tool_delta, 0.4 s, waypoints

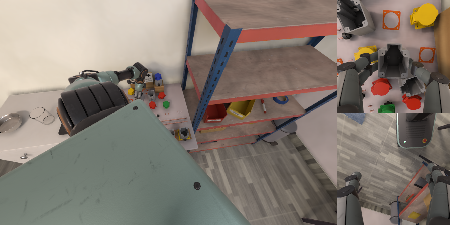R 262 696 -188, 1 100 0, -63 0 78, 126, tips 0 -75 146, 12 74 147, -12 74 147. L -217 706 605, -21 98 4, 16 -1 99, 49, tips 0 33 145, 12 -33 146, -12 -33 147. Base. Head 51 57. Camera 795, 0 84 54, 100 0 0

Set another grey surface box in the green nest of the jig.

R500500500500500500500 L458427469509501446485t500486497i500511498m500511498 B500500500 E500500
